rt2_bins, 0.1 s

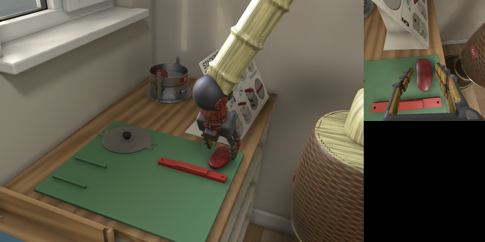R 410 108 61, 5 -51 -86, -100 -8 -1, 65. Base. Camera 119 877 626, 42 -75 -51, -87 -50 2

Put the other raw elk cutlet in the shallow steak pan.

0 128 128 124 128 128 128 166 128 128 128
